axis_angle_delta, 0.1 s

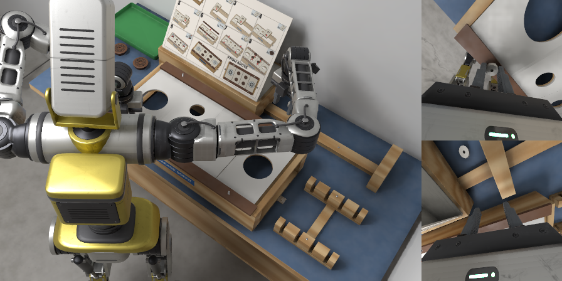R 354 -533 991, -4 5 -100, -75 -66 0, 50. L 289 -33 979, 0 0 -100, 0 -100 0, 25. Base. Camera -663 -250 2208, 58 -3 -81, -1 -100 3

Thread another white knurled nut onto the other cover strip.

right position: 1.1 -1.1 -0.2; rotation: -0.08 -0.03 -1.00 9.0
left position: 0.0 0.0 0.0; gripper: 1.0
base: 0.0 0.0 0.0
